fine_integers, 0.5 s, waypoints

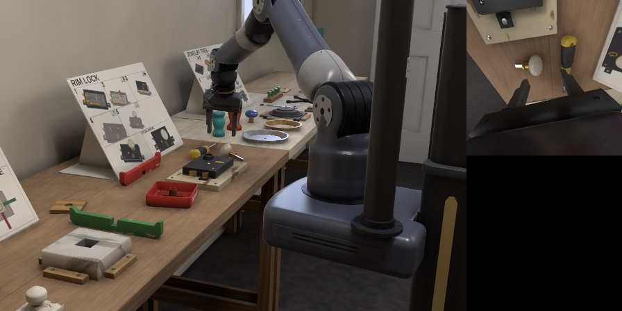R 579 -385 850, 13 -18 -98, 94 34 6, 64. Base. Camera -315 1121 1266, 47 -84 -27, -87 -50 2
57918,-38513,85023,16963,23929,-1075,6445,0,0,0

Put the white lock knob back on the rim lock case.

54740,-39055,84326,26859,13568,1649,6444,-1,0,0
